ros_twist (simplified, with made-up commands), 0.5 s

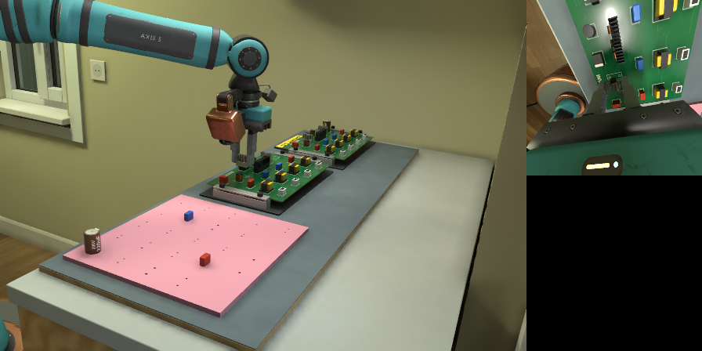R 611 309 78, 0 0 -100, 99 -14 0, 27. Camera 975 -674 409, -29 90 -33, 95 32 5

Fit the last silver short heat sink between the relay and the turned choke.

twist: {linear: {x: 0.002, y: 0.000, z: -0.018}, angular: {x: 0.00, y: 0.00, z: 0.00}}
gripper: {position: 0.000}
